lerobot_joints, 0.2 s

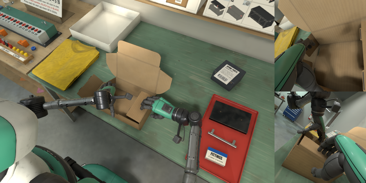R joints 36 39 -32 79 121 -75 -86, 483 -118 78, -1 62 -78, -1 78 62, 46, tips 15 16 124, 21 77 126, 4 77 125, -13 78 122, -28 80 110. L joints 44 20 -59 110 4 -113 88, 460 60 58, 1 0 -100, -82 -58 0, 96, tips 11 36 106, 21 -129 107, 4 -130 108, -13 -131 104, -31 -125 83. Torso joints 260. Base. Camera 141 -317 838, 45 33 -83, 51 -86 -6
{"right_j1.pos": 35.8, "right_j2.pos": 39.0, "right_j3.pos": -31.7, "right_j4.pos": 79.2, "right_j5.pos": 121.3, "right_j6.pos": -74.9, "right_j7.pos": -85.9, "right_grip.pos": 48, "right_thumb_x.pos": 15.0, "right_thumb_y.pos": 15.8, "right_thumb_z.pos": 124.3, "right_index_x.pos": 20.9, "right_index_y.pos": 77.2, "right_index_z.pos": 125.7, "right_middle_x.pos": 3.7, "right_middle_y.pos": 77.1, "right_middle_z.pos": 125.3, "right_ring_x.pos": -12.7, "right_ring_y.pos": 77.9, "right_ring_z.pos": 121.8, "right_little_x.pos": -27.6, "right_little_y.pos": 79.7, "right_little_z.pos": 109.6, "left_j1.pos": 43.5, "left_j2.pos": 19.7, "left_j3.pos": -58.6, "left_j4.pos": 109.6, "left_j5.pos": 4.3, "left_j6.pos": -112.8, "left_j7.pos": 88.0, "left_grip.pos": 100, "left_thumb_x.pos": 11.1, "left_thumb_y.pos": 36.3, "left_thumb_z.pos": 106.2, "left_index_x.pos": 21.3, "left_index_y.pos": -129.5, "left_index_z.pos": 106.9, "left_middle_x.pos": 3.8, "left_middle_y.pos": -130.4, "left_middle_z.pos": 108.0, "left_ring_x.pos": -12.9, "left_ring_y.pos": -130.6, "left_ring_z.pos": 104.3, "left_little_x.pos": -30.7, "left_little_y.pos": -125.1, "left_little_z.pos": 83.3, "t1.pos": 259.7, "forward.pos": 0.0, "left.pos": 0.0, "turn_left.pos": 0.0}

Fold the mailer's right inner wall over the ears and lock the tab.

{"right_j1.pos": 37.9, "right_j2.pos": 40.2, "right_j3.pos": -34.9, "right_j4.pos": 81.6, "right_j5.pos": 115.6, "right_j6.pos": -73.0, "right_j7.pos": -81.6, "right_grip.pos": 37, "right_thumb_x.pos": 15.0, "right_thumb_y.pos": 23.4, "right_thumb_z.pos": 123.3, "right_index_x.pos": 20.9, "right_index_y.pos": 72.8, "right_index_z.pos": 124.7, "right_middle_x.pos": 3.7, "right_middle_y.pos": 75.6, "right_middle_z.pos": 124.3, "right_ring_x.pos": -12.6, "right_ring_y.pos": 72.4, "right_ring_z.pos": 121.8, "right_little_x.pos": -27.6, "right_little_y.pos": 74.4, "right_little_z.pos": 109.6, "left_j1.pos": 43.6, "left_j2.pos": 19.1, "left_j3.pos": -59.2, "left_j4.pos": 108.6, "left_j5.pos": 3.5, "left_j6.pos": -112.8, "left_j7.pos": 88.8, "left_grip.pos": 100, "left_thumb_x.pos": 16.4, "left_thumb_y.pos": 36.5, "left_thumb_z.pos": 106.1, "left_index_x.pos": 21.2, "left_index_y.pos": -129.5, "left_index_z.pos": 107.6, "left_middle_x.pos": 4.4, "left_middle_y.pos": -130.9, "left_middle_z.pos": 107.9, "left_ring_x.pos": -13.0, "left_ring_y.pos": -130.6, "left_ring_z.pos": 104.2, "left_little_x.pos": -30.6, "left_little_y.pos": -124.7, "left_little_z.pos": 83.5, "t1.pos": 259.9, "forward.pos": 0.0, "left.pos": -0.1, "turn_left.pos": 0.0}
